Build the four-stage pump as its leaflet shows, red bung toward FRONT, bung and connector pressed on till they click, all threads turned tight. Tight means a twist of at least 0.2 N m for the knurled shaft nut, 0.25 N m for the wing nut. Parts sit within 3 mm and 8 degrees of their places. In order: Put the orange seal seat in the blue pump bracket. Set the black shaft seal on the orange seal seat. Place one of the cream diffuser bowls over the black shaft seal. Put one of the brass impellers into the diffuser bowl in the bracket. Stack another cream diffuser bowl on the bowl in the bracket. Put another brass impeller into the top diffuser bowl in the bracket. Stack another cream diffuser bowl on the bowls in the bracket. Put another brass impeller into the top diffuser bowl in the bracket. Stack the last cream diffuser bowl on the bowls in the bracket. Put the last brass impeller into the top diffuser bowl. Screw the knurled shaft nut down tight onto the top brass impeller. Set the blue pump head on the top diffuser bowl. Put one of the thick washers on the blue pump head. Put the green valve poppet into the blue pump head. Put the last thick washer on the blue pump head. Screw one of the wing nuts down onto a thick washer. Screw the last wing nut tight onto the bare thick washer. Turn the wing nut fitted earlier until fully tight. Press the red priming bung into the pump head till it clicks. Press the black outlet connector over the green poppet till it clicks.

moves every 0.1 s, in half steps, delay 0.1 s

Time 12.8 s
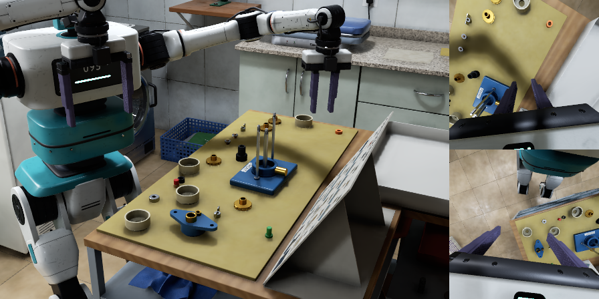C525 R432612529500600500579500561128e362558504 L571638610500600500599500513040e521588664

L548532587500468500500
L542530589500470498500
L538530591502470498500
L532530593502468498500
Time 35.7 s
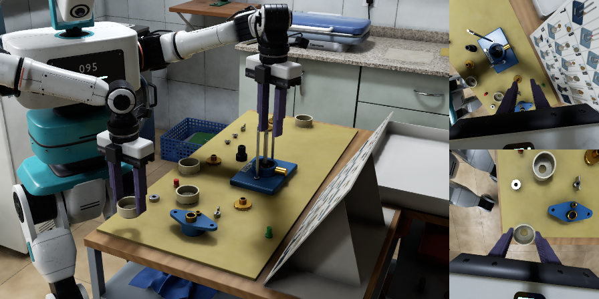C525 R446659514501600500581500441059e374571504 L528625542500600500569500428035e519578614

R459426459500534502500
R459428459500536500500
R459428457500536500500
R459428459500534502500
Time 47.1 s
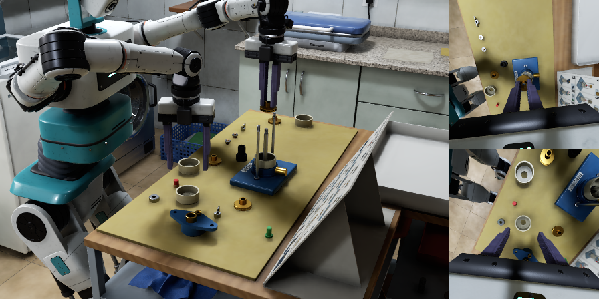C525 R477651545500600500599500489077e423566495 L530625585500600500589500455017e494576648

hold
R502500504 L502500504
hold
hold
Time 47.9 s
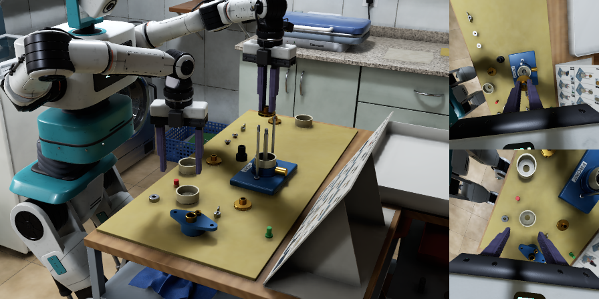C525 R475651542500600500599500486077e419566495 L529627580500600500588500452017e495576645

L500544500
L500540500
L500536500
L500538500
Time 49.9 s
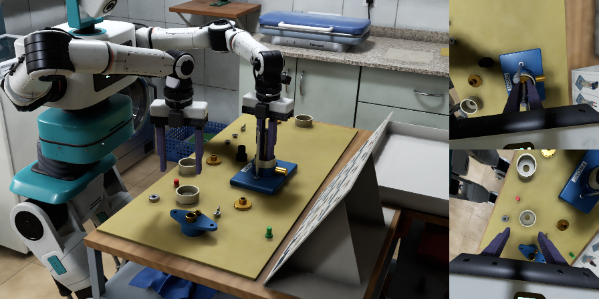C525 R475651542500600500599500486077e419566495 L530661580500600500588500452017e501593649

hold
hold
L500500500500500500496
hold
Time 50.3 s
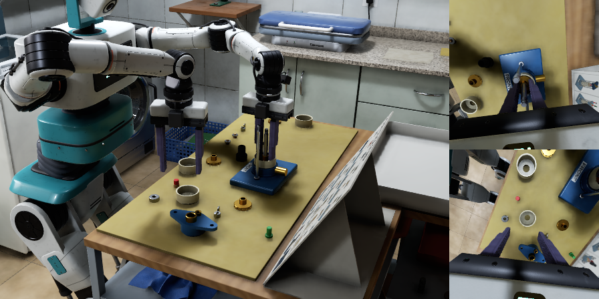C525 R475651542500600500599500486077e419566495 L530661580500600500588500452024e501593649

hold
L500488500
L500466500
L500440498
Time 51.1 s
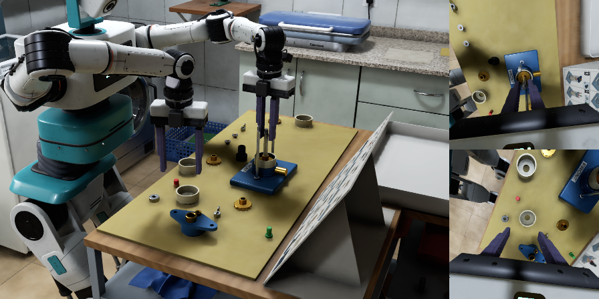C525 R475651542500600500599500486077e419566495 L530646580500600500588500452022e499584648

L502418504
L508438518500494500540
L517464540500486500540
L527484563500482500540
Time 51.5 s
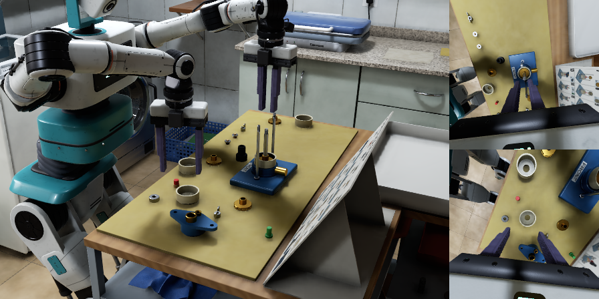C525 R475651542500600500599500486077e419566495 L530626581500600500588500452022e496576646

L534496583502480500540
L538504591502480500540
L538514593500480500535
L538526591500478500500e505510574
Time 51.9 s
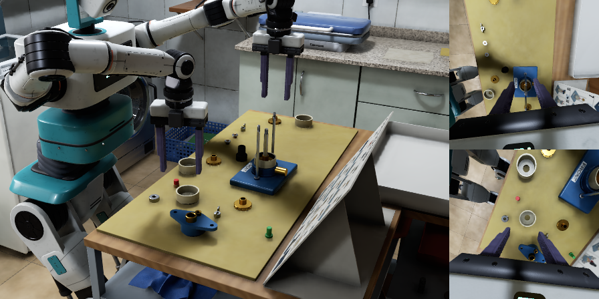C525 R475651542500600500599500486077e419566495 L537623599500600500594500467062e498576659

L536536589500478500500
L534540585500480500500
L534542587502480502500
L536542587502480500500
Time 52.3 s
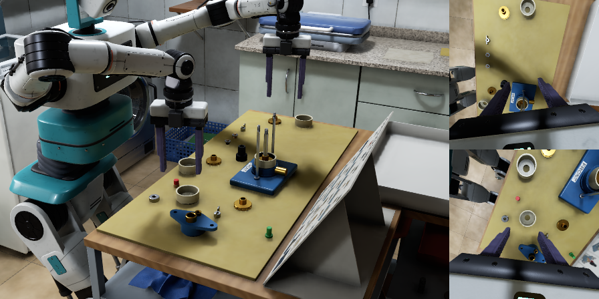C525 R475651542500600500599500486077e419566495 L546630619500600500599500483076e499579676

L536542585500480500500
L534542585500480500500
L536542585500478500500
L536542587500478500500
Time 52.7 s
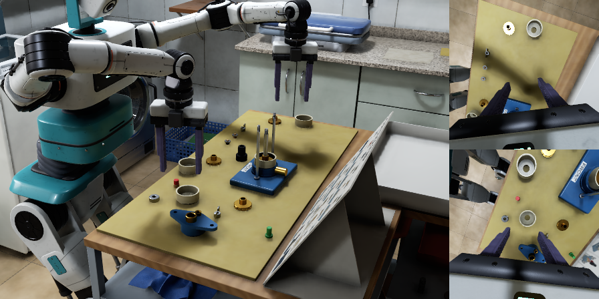C525 R475651542500600500599500486077e419566495 L554640638500600500600500499076e498585687

L536542587500480500500
L534542585502480498500
L534542585502480498500
L534540583500480500500
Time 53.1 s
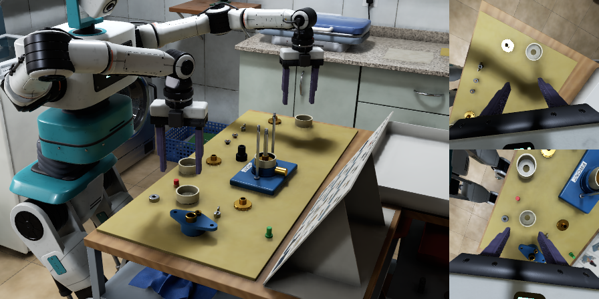C525 R475651542500600500599500486077e419566495 L562649657500600500599500515076e497590694

L534540581500480500500
L527538565500480498500
L517534540502480498500
L510522520502484500500
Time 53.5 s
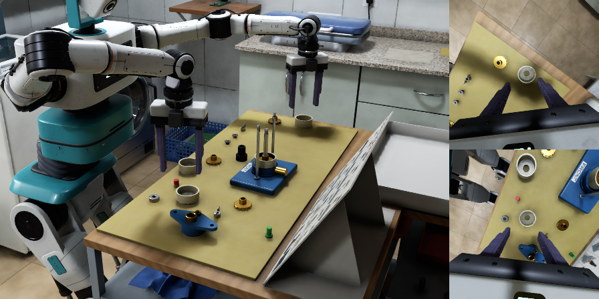C525 R475651542500600500599500486077e419566495 L569658674500600499595501531076e497595696

L504510506
L500502500500498498500
hold
hold
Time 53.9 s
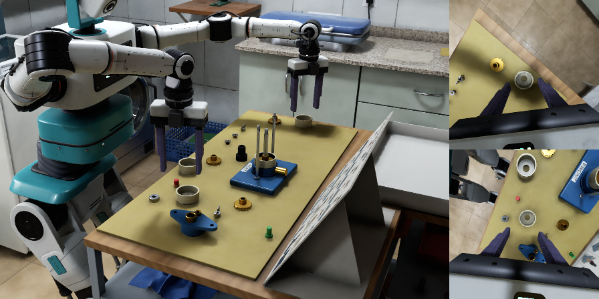C525 R475651542500600500599500486077e419566495 L570661677499600500593500537076e497596695

hold
L500512500
L500526500
L500534500
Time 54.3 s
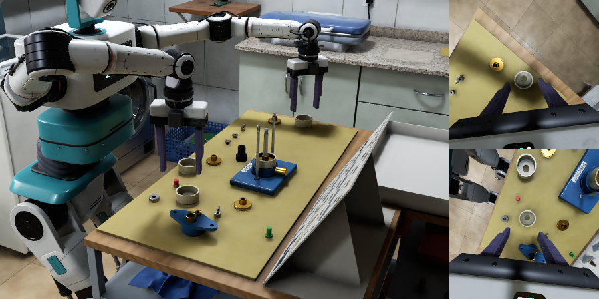C525 R475651542500600500599500486077e419566495 L570662677500600500593500538076e497596696

L498536498
L500532498e502506498
L500522500
L500512500500500500500
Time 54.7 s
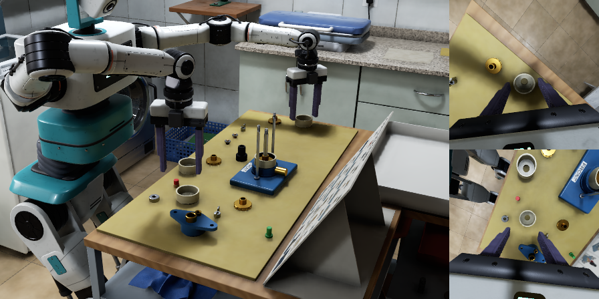C525 R475651542500600500599500486077e419566495 L570670677500600500593500538076e497599696

L500508500
L500504500
L500502500
hold
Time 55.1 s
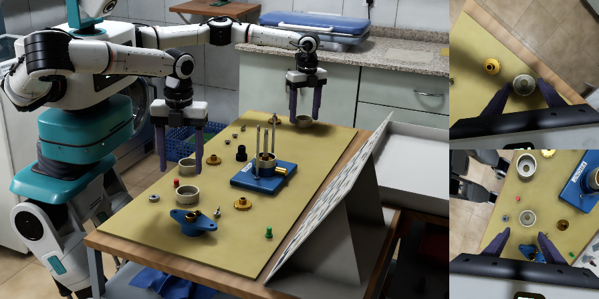C525 R475651542500600500599500486077e419566495 L570672677500600500593500538076e497599696

L500500500500500500460
L500500500500500500460
L500500500500500500460
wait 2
L500500500500500500460
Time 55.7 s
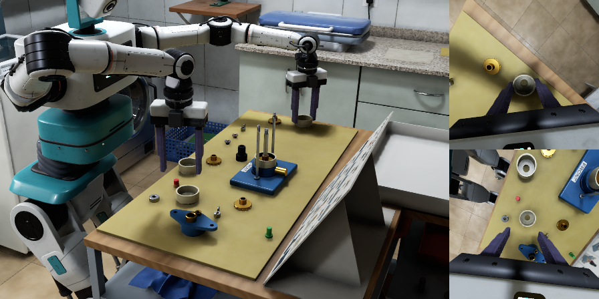C525 R475651542500600500599500486077e419566495 L570672677500600500593500538059e497600696

L500496498500500500490
L496478488500502500490
L489456474500504500490
L479442454500510500500
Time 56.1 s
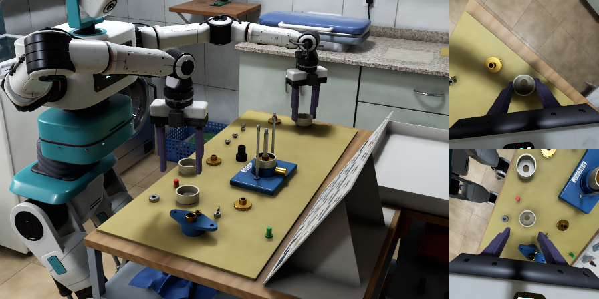C525 R475651542500600500599500486077e419566495 L569669675500600500593500537059e497599696

L471438433500518500500
L468442419500522502500
L464446413500522502500
L464448411500522502500
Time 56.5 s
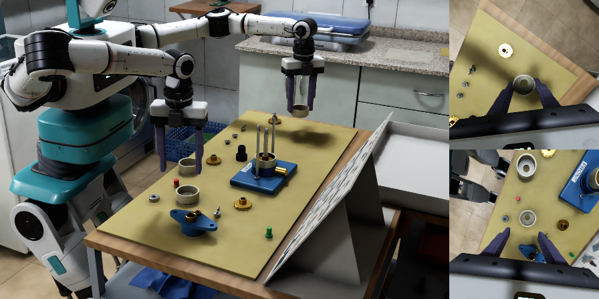C525 R475651542500600500599500486077e419566495 L563656659500600500597500524059e497593696

L464450411500522500500
L462450411498522500500
L462450411498522502500
L464448411500522502500
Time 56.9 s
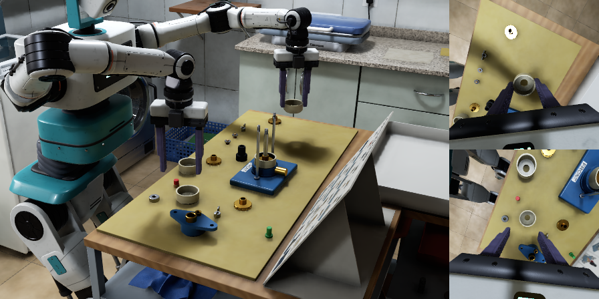C525 R475651542500600500599500486077e419566495 L554644640501600500600499507059e498588690

L464448411500522500500e507468446
L464448411500522500500e503466444
L464450413500522500500
L464454411500522500500
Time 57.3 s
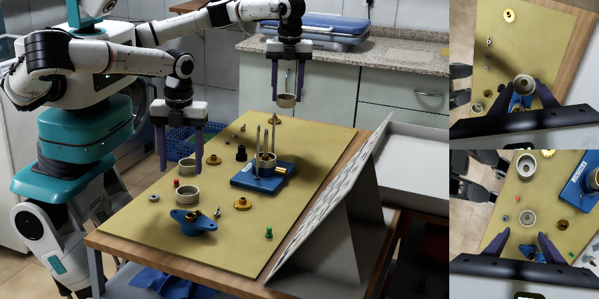C525 R475651542500600500599500486077e419566495 L547634622500600500600500491059e499581678

L464456409498522502500
L462464405498522500500
L462476403500522500500
L462488405500522500500
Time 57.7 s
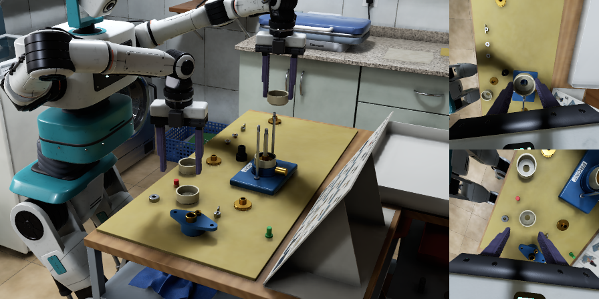C525 R475651542500600499599500486077e419566495 L537624599500600500596500472059e499576662

L464498411500522500500
L471506431498522500500
L481508454498520500500
L492506478498512500500
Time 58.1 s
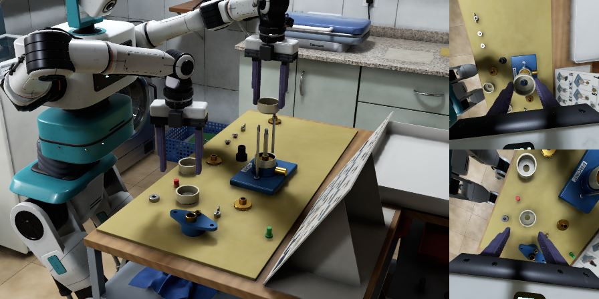C525 R475651542500600500599500486077e419566495 L530623583500600501591501458059e495575646

L498502494
hold
hold
L500518500
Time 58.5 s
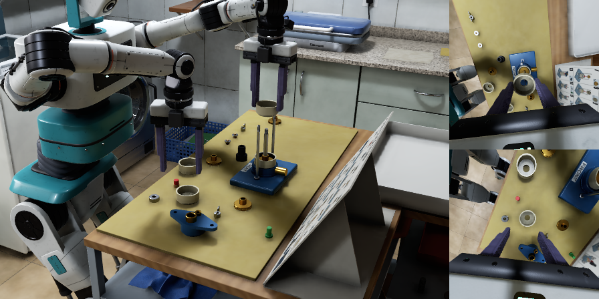C525 R475651542500600500599500486077e419566495 L529624580500600500588500453059e495576644

L500538500
L500546500
L500546500
L500540500
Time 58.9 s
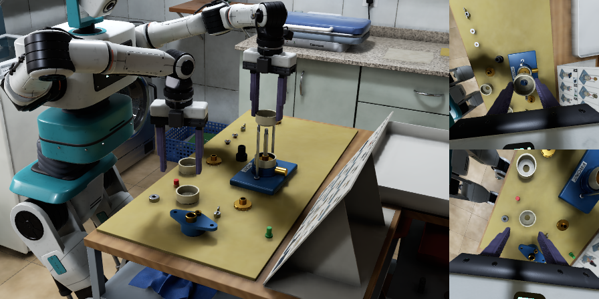C525 R475651542500600500599500486077e419566495 L529632580500600500588500453059e497579646

L500534500
L500534500
L500540500
L500552500
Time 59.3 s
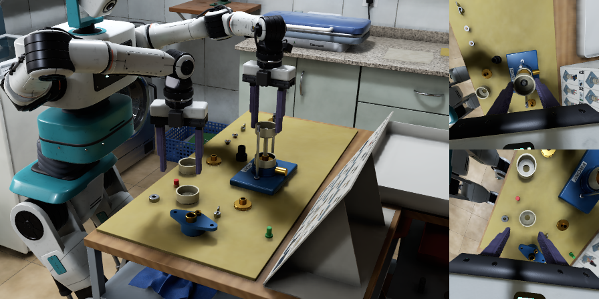C525 R475651542500600500599500486077e419566495 L529640580500600500588500453059e498583647

L500562502
L500558502
L500544500
L500530498
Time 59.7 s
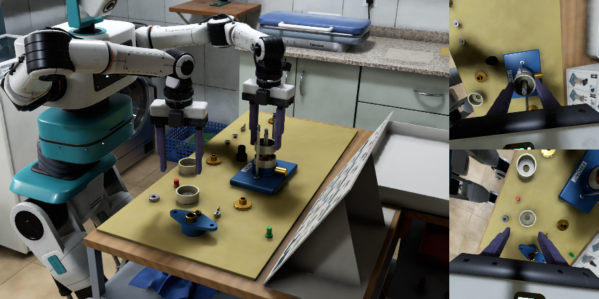C525 R475651542500600500599500486077e419566495 L529653580500600500588500453059e500589649

L500522500
L500512500e500498498
hold
hold
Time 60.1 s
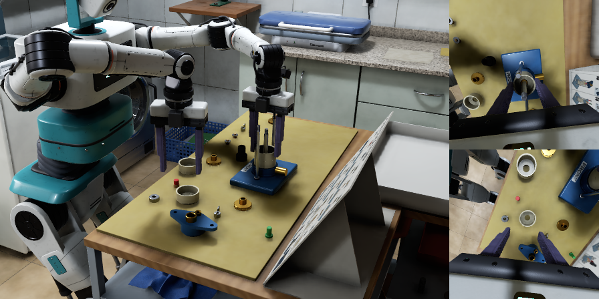C525 R475651542500600500599500486077e419566495 L529657580500600500588500453059e500591649

hold
L500500500500500500510
L500500500500500500508
hold
hold
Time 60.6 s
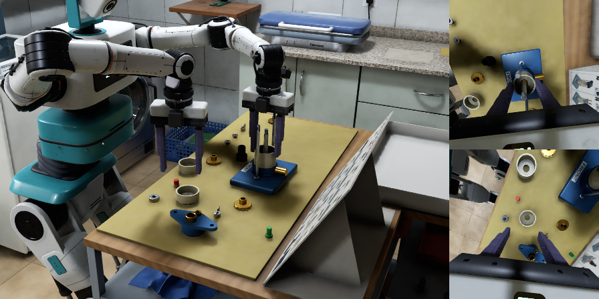C525 R475651542500600500599500486077e419566495 L529657580500600500588500453059e500590649

hold
hold
R496498492 L500488500
R491492474 L500466500
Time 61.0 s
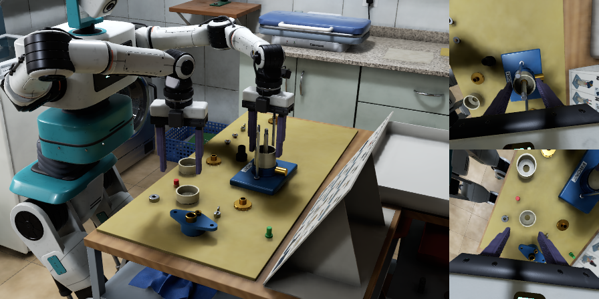C525 R475651542500600500599500486077e419566495 L529657580500600500588500453067e500590649

R487492466 L500440500
R489502468 L498418500
R492508478 L500406500
L500402500
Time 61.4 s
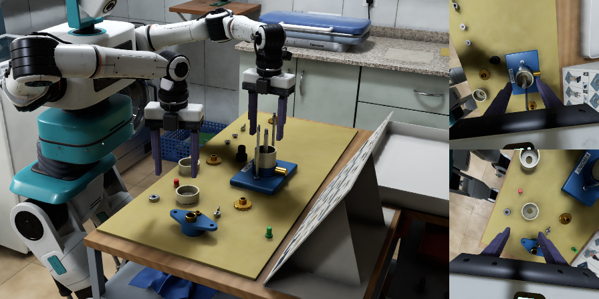C525 R472651535500600500599500485077e414568491 L529642580500600500588500453067e499585649

L492412506502502500500
L480432514502506500500
L462458525500510500468
L439482541500516500500
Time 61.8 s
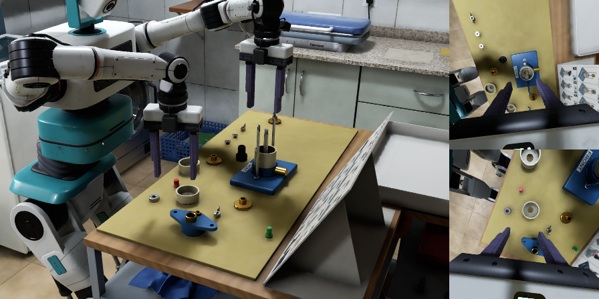C525 R472651534500600500599500486077e413568490 L527625581500600500587500451067e496576647

L429510549500520500500
L431538547500522500500
L439562541500522502500
L447578535502520504500e509530550
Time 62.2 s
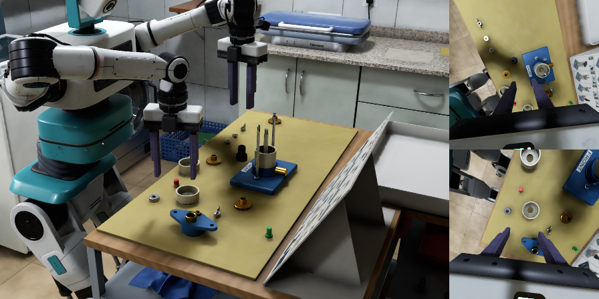C525 R472651534500600500599500486077e413568490 L511628592502600500578498438035e498576663

L449584533502520504500
L449584531500522502500
L453584529500522502500
L457580527500520502500
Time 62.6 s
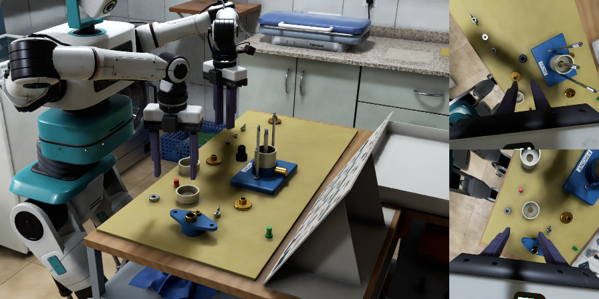C525 R472651534500600500599500486077e413569490 L500647599501600500567499426035e500583674

L466568523500520502500
L478550516500520500500
L488530508500516500500
hold
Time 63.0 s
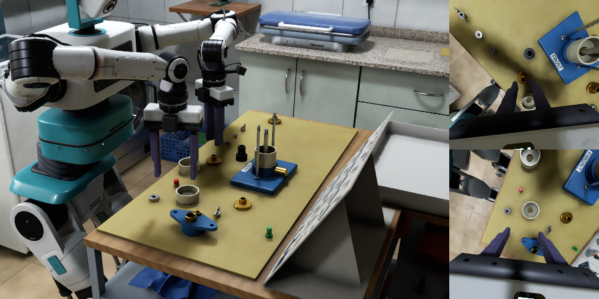C525 R472651534500600500599500486077e413568490 L494660604501600500555499416035e501591678

hold
hold
hold
L502514500
L502530500
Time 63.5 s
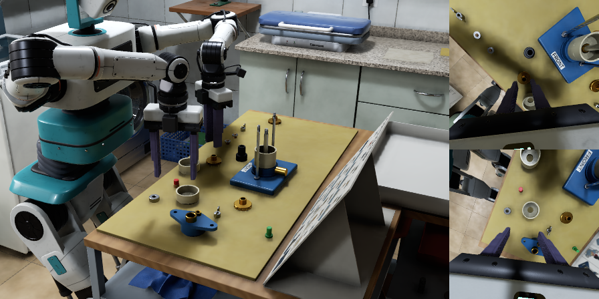C525 R472651534500600500599500486077e413568490 L493661604500600500553500415035e501591679

L500538500
L500538500
L500534500
L500524498
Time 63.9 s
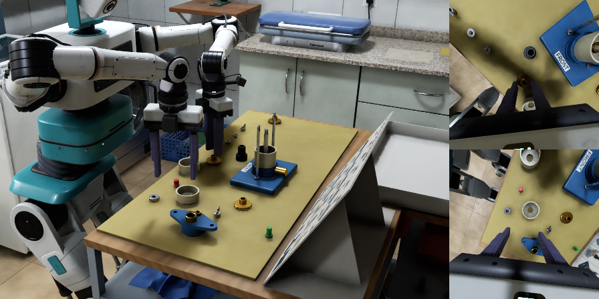C525 R472651534500600500599500486077e413568490 L494669604500600500553500415035e502595678

L500516500
L500510500
hold
L500500500
